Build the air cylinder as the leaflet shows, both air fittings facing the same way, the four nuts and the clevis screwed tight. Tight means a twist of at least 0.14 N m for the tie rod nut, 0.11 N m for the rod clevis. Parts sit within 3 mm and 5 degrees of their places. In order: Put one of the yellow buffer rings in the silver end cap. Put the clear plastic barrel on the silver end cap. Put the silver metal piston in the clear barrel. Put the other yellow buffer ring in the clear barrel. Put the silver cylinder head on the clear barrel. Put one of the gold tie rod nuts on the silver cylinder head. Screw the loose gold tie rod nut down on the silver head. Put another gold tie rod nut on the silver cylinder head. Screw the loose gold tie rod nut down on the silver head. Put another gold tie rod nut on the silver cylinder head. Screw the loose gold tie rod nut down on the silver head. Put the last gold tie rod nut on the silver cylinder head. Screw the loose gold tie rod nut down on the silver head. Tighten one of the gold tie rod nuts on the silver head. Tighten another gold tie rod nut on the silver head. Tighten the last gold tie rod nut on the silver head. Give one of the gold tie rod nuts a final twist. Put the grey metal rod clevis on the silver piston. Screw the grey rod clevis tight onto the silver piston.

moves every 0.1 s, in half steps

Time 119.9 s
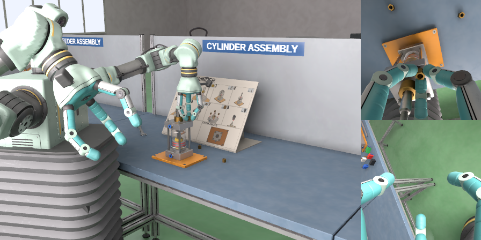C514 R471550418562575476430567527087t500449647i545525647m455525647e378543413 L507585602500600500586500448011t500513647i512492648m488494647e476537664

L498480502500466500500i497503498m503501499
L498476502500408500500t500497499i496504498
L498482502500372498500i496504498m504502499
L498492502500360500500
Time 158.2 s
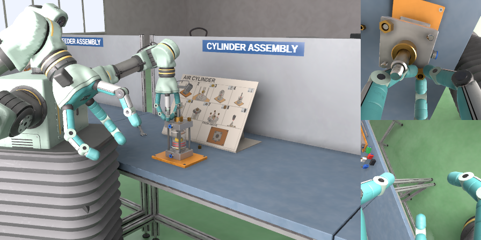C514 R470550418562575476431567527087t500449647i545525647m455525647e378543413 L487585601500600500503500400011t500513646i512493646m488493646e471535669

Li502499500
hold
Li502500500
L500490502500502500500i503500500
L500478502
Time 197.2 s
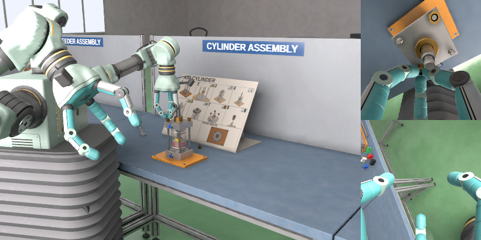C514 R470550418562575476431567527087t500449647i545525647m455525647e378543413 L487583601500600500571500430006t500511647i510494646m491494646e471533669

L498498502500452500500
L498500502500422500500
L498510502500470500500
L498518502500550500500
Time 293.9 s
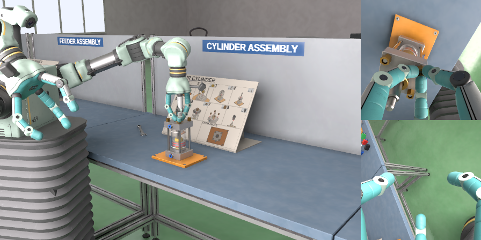C514 R435550449562575476431567528087t500449647i545525647m455525647e343543444 L497584592501600500503500400007t500511647i510493646m490495647e457525650

L498510504500636500500
L498506502502596500500i500502500m501500500
L498500502502542502500i501502501
L498492502500468502500
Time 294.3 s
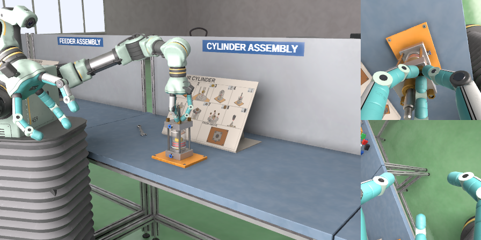C514 R436550449562575476431567528087t500449647i545525647m455525647e343543444 L497584592501600500445500416007t500511647i510493646m489494647e457524650

L498484504500410502500e502506496
L498486504500374500500i500502500m502500500
L496492502500362500500m501500500
L496498502500358500500i499500499
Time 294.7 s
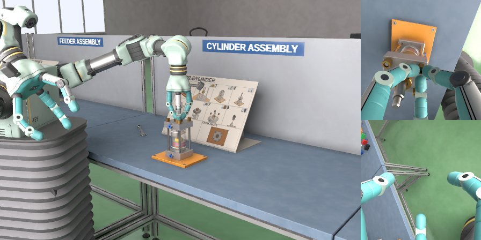C514 R436550449562575476431567527087t500449647i545525647m455525647e343543444 L497582592500600500507500400006t500511647i510495647m491494647e457525650

L498500502500374500500
L498510504500454500500i500499500m499500500
L498520502500546500500i500499500
L498520502500614500500
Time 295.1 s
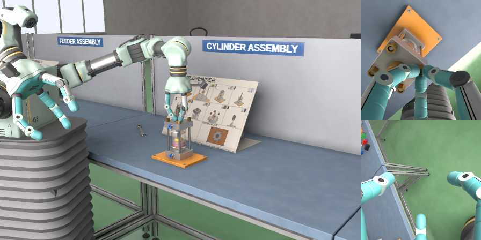C514 R436550449562575476431567527087t500449647i545525647m455525647e343543444 L497583592500600500543500410006t500511647i509494646m490494647e458526651

L498512502500638500500
L498510504500642500500
L498510504500636500500
L498506504500596500500m501501499
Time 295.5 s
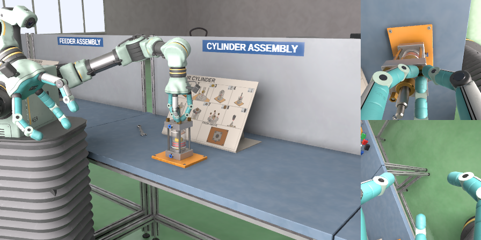C514 R436550449562575476431567528087t500449647i545525647m455525647e343543444 L497584592501600500462500407007t500511646i510493646m489494647e457525650

L498498504500542500500m502501499
L498490504500468502500i500502501
L498484502500410502500
L498486502500374500500
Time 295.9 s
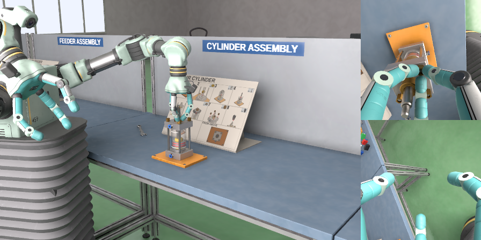C514 R436550449562575476431567528087t500449647i545525647m455525647e343543444 L497583592500600500465500406007t500511647i510495647m490494646e457524650

L496492502500362500500
L496496502500358500500i500500499
L498502504500372500500
L500510502500454500500
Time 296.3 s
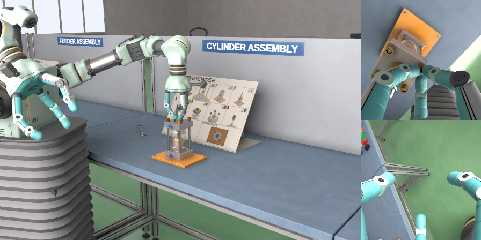C514 R436550449562575476431567527087t500449647i545525647m455525647e343543444 L497582592500600500546500411005t500511647i510495646m491495646e457525650

L498520502500548500500i500499500m500500501
L498518502500614500500
L498512502500636500500
L498512504500642500500
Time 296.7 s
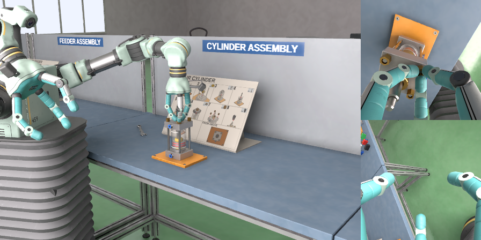C514 R435549449562575476431567527087t500449647i545525647m455525647e343543444 L497584592500600500503500400007t500511646i510494646m490494647e457525650

L498510504500636500500m501500499
L498504504500596500500
L498498504500542500500
L498490504500468500500i500502501
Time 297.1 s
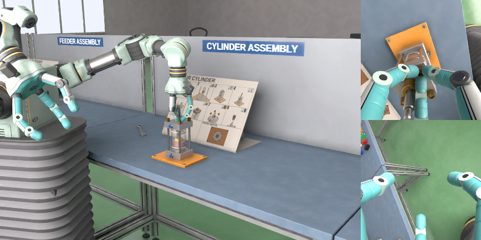C514 R436550449562575476431567528087t500449647i545525647m455525647e343543444 L497584592501600499445500416008t500511647i510493646m489494647e457524650

L498484504500410502500m502501499e504506492
L498486502500374502500m502501499
L496492502500362500500i499500500m501500500
L498498502500358500500
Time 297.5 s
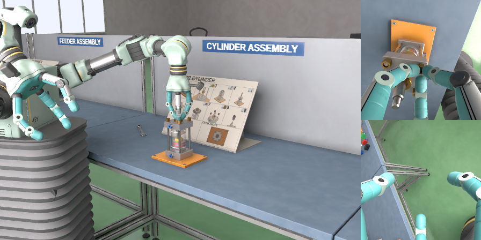C514 R436550449562575476431567527087t500449647i545525647m455525647e343543444 L497582592500600500507500400006t500511647i510495647m491494646e457525650

L498500502500374500500i500499499
L498510502500454500500m499500500
L498520502500546500500
L498520502500612500500
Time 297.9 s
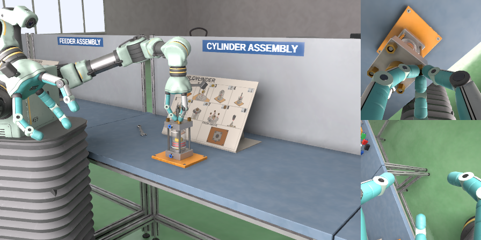C514 R436550449562575476431567527087t500449647i545525647m455525647e343543444 L497583592500600500549500413006t500511647i510494646m491494646e458526651

L498512504500636500500
L498510504502644500500
L498510504502636500500i500501501m501500500
L498504504500596500500i500502501
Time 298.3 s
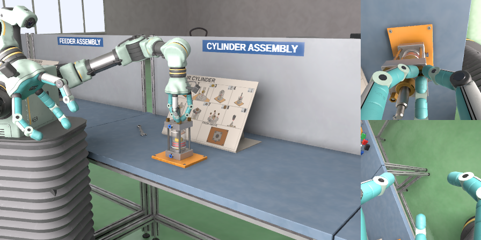C514 R435550449562575476431567528087t500449647i545525647m455525647e343543444 L497584592501600500471500404007t500511647i510493646m489494646e457525650

L498498504500542502500
L498490504500468502500
L498484502500410500500m502501500
L498486502500374500500i499502499
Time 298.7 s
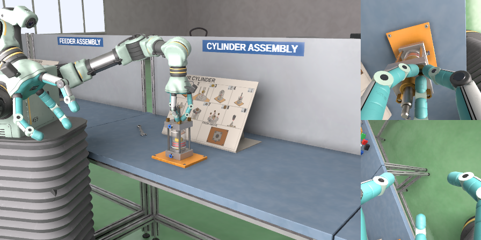C514 R436550449562575476431567528087t500449647i545525647m455525647e343543444 L497583592500600500457500410008t500512647i511494647m490494647e457524650

L496492502500370500500i499501499m501500500
L498496502500406500500i499500500m499500500
L498498502500452500500i500499500m499500500
hold
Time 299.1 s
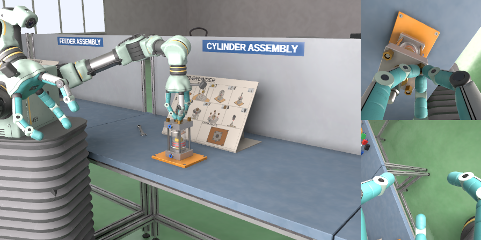C514 R436550449562575476431567527087t500449647i545525647m455525647e343543444 L497582592500600500525500403006t500511647i509495647m490495647e457524650

hold
hold
L498498504500452500500
L498500504500420500500
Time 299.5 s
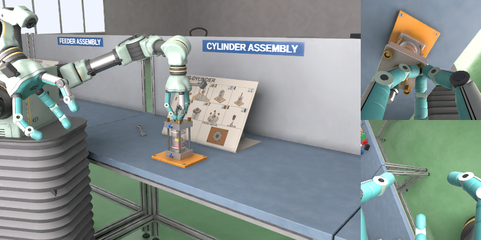C514 R436550449562575476431567527087t500449647i545525647m455525647e343543444 L497582592500600500532500405006t500511647i510495647m490495647e457525650

L498512504500464500500
L498520502500550500500
L498518502500614498500
L498512502500636500500
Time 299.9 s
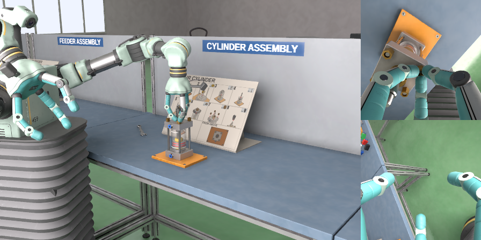C514 R436550449562575476431567528087t500449647i545525647m455525647e343543444 L497584592500600500534500406006t500511647i510494647m490495647e457525650

L498510504500642500500
L498510504500636502500m501500500
L498506504500596502500
L498500504500542500500t500501500i500502500
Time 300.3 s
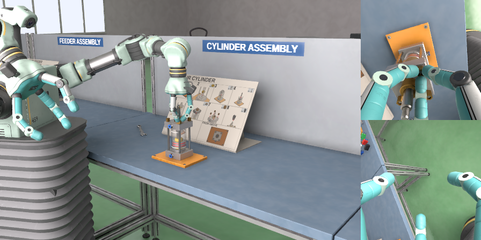C514 R436550449562575476431567528087t500449647i545525647m455525647e343543444 L497584592500600500449500414007t500511646i510493647m489494647e457524650

L498492502500468500500
L498484502500410500500e502506496
L498486502500374500500m502501499
L498492504500362500500m501500500
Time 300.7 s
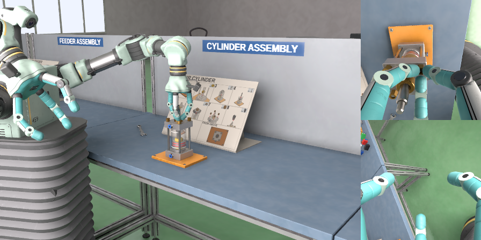C514 R436550449562575476431567527087t500449647i545525647m455525647e343543444 L497582592500600500485500401007t500512646i510495647m490494647e457524650

L498498504500358500500t500499500i500499500
L498500502500374500500
L498510502500454500500m499500500
L498520502500546500500
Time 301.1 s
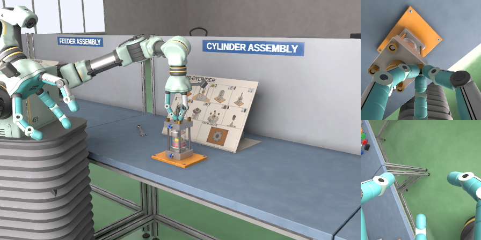C514 R436550449562575476431567527087t500449647i545525647m455525647e343543444 L497583592500600500553500415006t500511646i510494647m491494647e458526650

L496520502500612500500
L498512504500636500500
L498510504500644500500m501500500
L498508504500636502500i499501500
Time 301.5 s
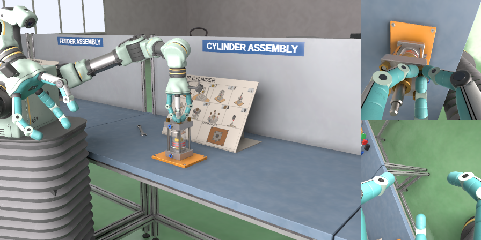C514 R435550449562575476431567528087t500449647i545525647m455525647e343543444 L497584591501600500482500402008t500511646i511493647m489494647e457525651

L498504504502596502500i499502500
L498498504500542500500
L498488502500468500500t500499500i498503499m502501499
L498482502500410500500i497503499m503501499
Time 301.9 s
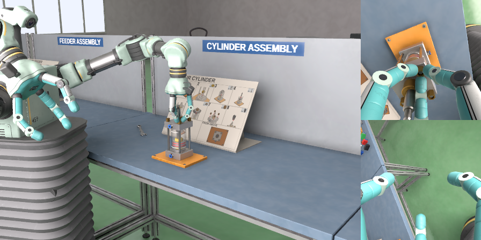C514 R436550449562575476431567528087t500449647i545525647m455525647e343543444 L497584592500600500450500413010t500513647i512493647m489494647e457524650

L498482502500374500500
L496490502500362500500m501501500
L498496502500358500500i500499500
L498502504500374500500m499500500
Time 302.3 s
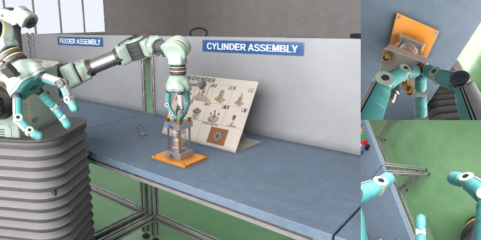C514 R436550449562575476431567527087t500449647i545525647m455525647e343543444 L497582592500600500528500404005t500511647i509496646m491495647e457524650

L498512504500454500500i501499500
L498520502500548500500
L498518502500614500500
L498512502500636500500
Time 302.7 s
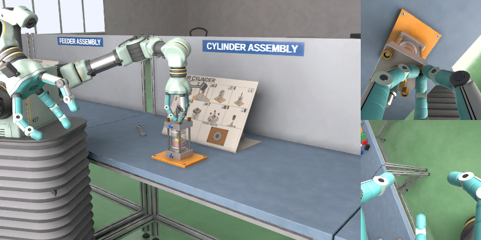C514 R436550449562575476431567527087t500449647i545525647m455525647e343543444 L497584592500600500534500406006t500511647i509494646m490495646e457525650

L498510502500642500500
L498510504500636500500
L498504504500596500500
L498498504500542500500m501500500
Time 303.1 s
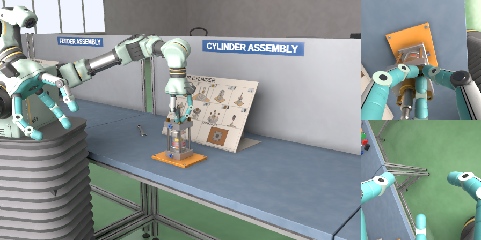C514 R436550449562575476431567528087t500449647i545525647m455525647e343543444 L497584592501600500449500414008t500512647i510493646m489494647e457524650

L498490502500468502500t500499499
L498484502500410502500i500502501m502500500
L498486502500374500500t500498499
L498490504500362500500t500499500m501500500e506512498
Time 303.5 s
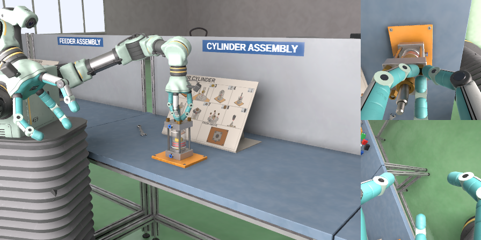C514 R436550449562575476431567528087t500449647i545525647m455525647e343543444 L497583592500600500485500401006t500511646i510495647m491494647e457524650

L496496504500358500500t500500501i500500499
L498500502500374500500
L498512502500454500500t500501500m499500500
L498520502500548500500i500499500
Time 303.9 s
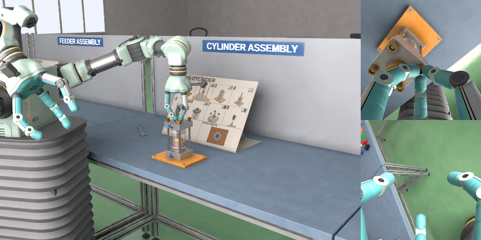C514 R436550449562575476431567527087t500449647i545525647m455525647e343543444 L497582592500600500552500415006t500511647i510495646m491494647e458526650

L498520502500614500500
L498512504500636500500
L498510502500642500500
L498508502500636500500m501500500
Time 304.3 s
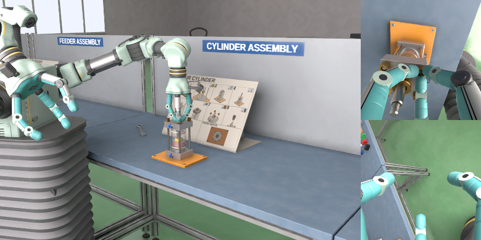C514 R435550449562575476431567528087t500449647i545525647m455525647e343543444 L497584592501600500482500402008t500512646i510494646m489494647e457525650

L498504504500596500500t500499500
L498494504500542500500i498502500m503501499
L498482504500468500500i498503500
L498478504500410500500t500497499i497503499m504500499
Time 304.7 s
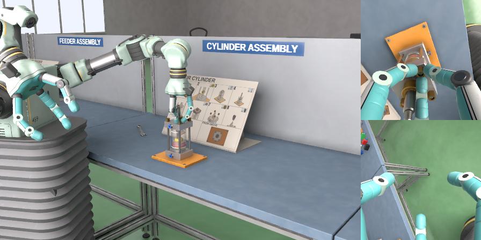C514 R436550449562575476431567528087t500449647i545525647m455525647e343543444 L497584592500600500450500413011t500513647i512493648m488494647e457524650

L498480502500374500500i497503499m504501499
L496492502500368500500i499501499m501500500
L498498502500406500500t500501500
L498500502500452500500t500501500i501499500m499500500
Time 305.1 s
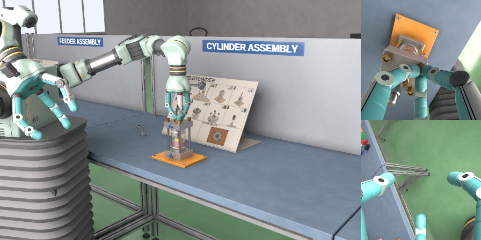C514 R436550449562575476431567527087t500449647i545525647m455525647e343543444 L497582592500600500514500401004t500510646i509495647m491495647e457524650

Lm499500500
hold
hold
L498498502500452500500
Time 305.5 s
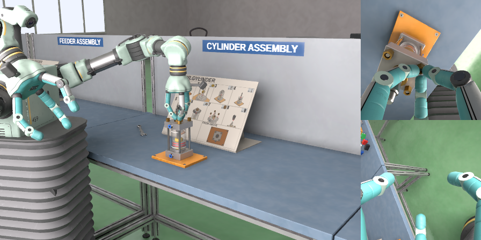C514 R436550449562575476431567528087t500449647i545525647m455525647e343543444 L497582592500600500526500404006t500511646i510495647m491495647e457524650

L498500502500420500500
L498510502500466500500
L498520502498550500500
L498518504498612500500
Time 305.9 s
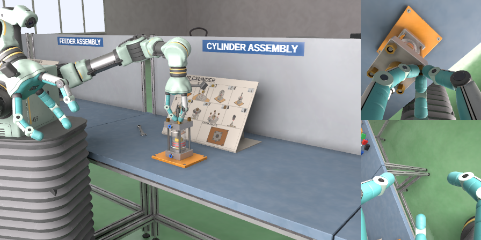C514 R436550449562575476431567528087t500449647i545525647m455525647e343543444 L497584592500600500542500409007t500511646i510494647m490495647e458525650

L498512504500636500500
L498510504502642500500
L498508502502636500500m500499500
L498504502500596500500i499502499
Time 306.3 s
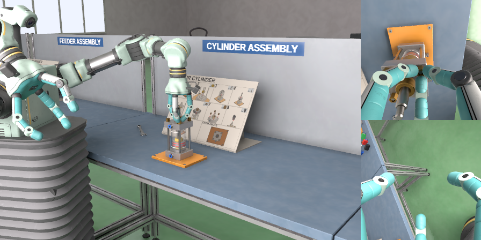C514 R436550449562575476431567528087t500449647i545525647m455525647e343543444 L497584592501600500462500407008t500512646i511493647m489494647e457524650

L498498502500542500500t500499500i498502499
L498488504500468500500i498503499m502500500
L498482504500410500500t500498500
L498484502498374500500i497503499m503501500
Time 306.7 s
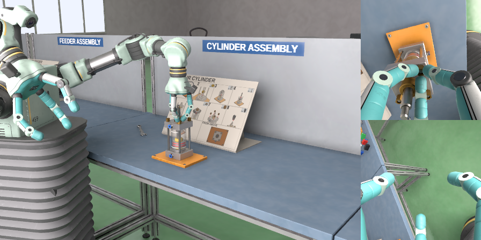C514 R436550449562575476431567527087t500449647i545525647m455525647e343543444 L497583592500600500466500406007t500511647i510494647m490494647e457523650

L498490502498362500500i499501500m501501500
L498496504500358500500i500499500e506518498
L498500504500374500500t500501500
L498512502500454500500
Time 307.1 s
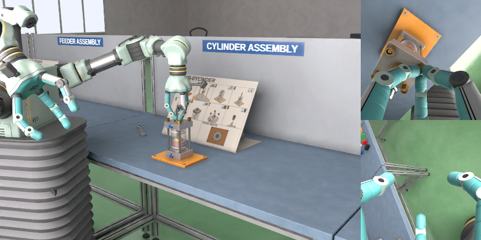C514 R436550449562575476431567527087t500449647i545525647m455525647e343543444 L497583592500600500546500411005t500511647i509495646m491495647e457525650

L498520502500548500500
L498518502500614500500
L498512502500636500500
L498510502500642500500
